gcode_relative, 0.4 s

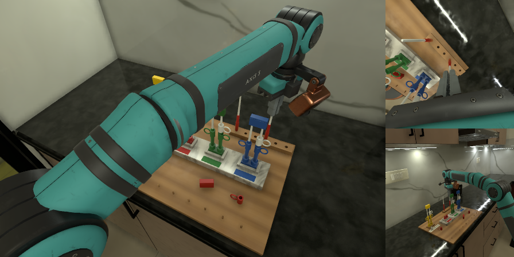R 787 -476 157, 0 0 -100, 71 -71 0, 4. Camera 286 -381 587, 66 19 -72, 22 -97 -6

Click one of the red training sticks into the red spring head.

G91 G1 X-3.8 Y15.1 Z56.9 A0.0 B0.0 C0.0 S0.2
